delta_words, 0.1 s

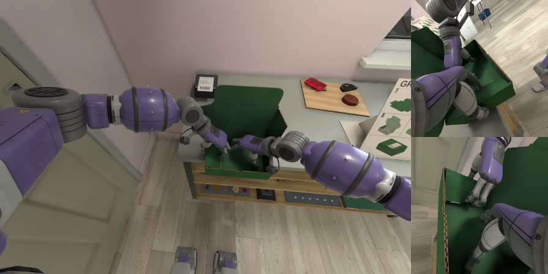R 155 568 299, -3 100 4, -72 -4 69, 96, tips 15 -15 120, 24 105 124, 6 106 125, -10 41 66. L 27 538 299, -13 99 1, -99 -13 9, 48, tips 15 -18 124, 24 -80 125, 7 -81 125, -10 -40 65. Base. Head 5 55. Camera 1382, 0 82 57, 100 0 0

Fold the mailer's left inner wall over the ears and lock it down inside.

R right 1 down 10 near 4 tipnear 2 tipright 1t500500500i500500500m501497502r500500500 L left 3 down 9 away 1 tipaway 1 tipleft 4 close 11t500492499i499504500m500505500r500500499 B500500500 E499500
